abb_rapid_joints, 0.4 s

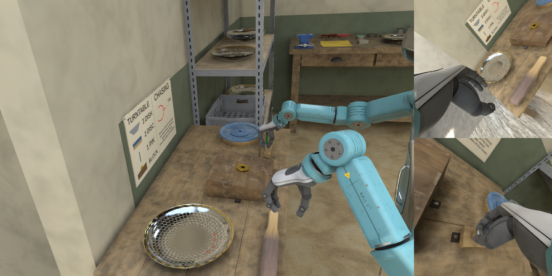R joints 65 21 -39 53 24 -62 32, 714 -290 58, 0 0 -100, 97 -23 0, 8, tips 16 33 124, 24 57 125, 7 55 125. L joints 11 67 38 131 75 -101 25, 392 417 296, 0 0 -100, -100 0 0, 42, tips 15 -18 124, 24 -75 125, 6 -75 125. Torso joints 243. Base. Camera 214 1046 811, 47 -76 -44, -86 -50 -6
T_ROB_R: MoveAbsJ [65.4,21.1,-39.3,52.8,24.0,-61.9,32.3], vmax, fine, tool0;
T_ROB_R: g_MoveTo 7.7;
T_ROB_R: Set_thumb [15.7,33.4,123.9];
T_ROB_R: Set_index [24.0,57.2,125.2];
T_ROB_R: Set_middle [6.6,55.1,125.0];
T_ROB_L: MoveAbsJ [10.8,66.8,37.8,131.0,75.2,-101.2,25.4], vmax, fine, tool0;
T_ROB_L: g_MoveTo 41.8;
T_ROB_L: Set_thumb [15.2,-18.3,124.2];
T_ROB_L: Set_index [23.7,-75.0,125.2];
T_ROB_L: Set_middle [6.3,-75.4,125.2];
Set_torso [243.2];
Set_base [0.0,0.0,0.0];

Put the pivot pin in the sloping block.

T_ROB_R: MoveAbsJ [65.9,21.8,-39.0,54.9,24.3,-64.2,32.3], vmax, fine, tool0;
T_ROB_R: g_MoveTo 0.0;
T_ROB_R: Set_thumb [16.7,43.5,120.7];
T_ROB_R: Set_index [22.8,51.4,123.4];
T_ROB_R: Set_middle [6.1,49.6,122.3];
T_ROB_L: MoveAbsJ [10.8,66.7,37.8,131.1,75.2,-101.2,25.4], vmax, fine, tool0;
T_ROB_L: g_MoveTo 42.1;
T_ROB_L: Set_thumb [15.3,-17.7,124.4];
T_ROB_L: Set_index [23.8,-74.6,125.4];
T_ROB_L: Set_middle [6.4,-75.0,125.4];
